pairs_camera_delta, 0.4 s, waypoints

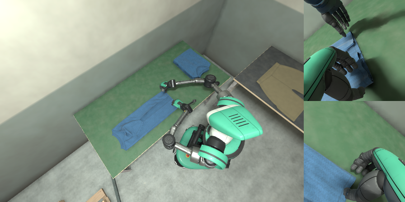R 120 -111 1495, 6 52 85, -63 -64 44, 42, tips 15 18 125, 21 75 126, 4 76 125, -12 76 122, -28 78 109. L 255 39 1423, 2 30 95, 64 73 -24, 42, tips 15 -18 124, 21 -75 125, 4 -75 125, -13 -76 122, -28 -78 109. Base. Camera 1366, -4 -42 -91

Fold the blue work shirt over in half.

R: position x=-6 y=+13 z=+28 rotation rx=+3.6 ry=-0.6 rz=+0.1 grip=-1 thumb thumb_x=+0 thumb_y=-1 thumb_z=+0 index index_x=+0 index_y=+0 index_z=+0 middle middle_x=+0 middle_y=+1 middle_z=+0 ring ring_x=+0 ring_y=+1 ring_z=+0 little little_x=+0 little_y=+1 little_z=+0 | L: position x=-5 y=+14 z=+27 rotation rx=-2.0 ry=-0.6 rz=+0.3 grip=+1 thumb thumb_x=+0 thumb_y=+0 thumb_z=+0 index index_x=+0 index_y=+0 index_z=+0 middle middle_x=+0 middle_y=+0 middle_z=+0 ring ring_x=+0 ring_y=+0 ring_z=+0 little little_x=+0 little_y=+0 little_z=-1 | base forward=+0 left=+0 turn_left=+0.0
